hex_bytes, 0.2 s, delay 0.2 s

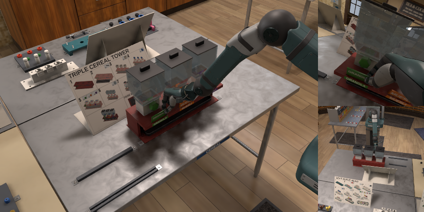R -8 865 955, -36 93 -9, -52 -12 85, 0, tips 15 39 124, 16 53 126, 6 45 63. Base. Camera 1811, -3 66 75, 100 4 0

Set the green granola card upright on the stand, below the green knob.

80F7FA828800800800FFF800800800800800800800800800800800800
